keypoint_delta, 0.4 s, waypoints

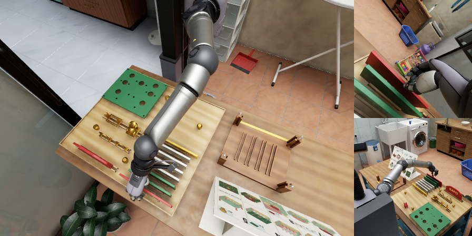R -133 648 77, 1 100 0, -49 1 -87, 15, tips 13 25 105, 20 53 105, 5 53 105, -9 34 55. Base. Camera 748, -2 88 48, 100 3 0

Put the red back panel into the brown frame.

R499531504499500500499500500t500500500i500500500m500499500r500500500 B500500500
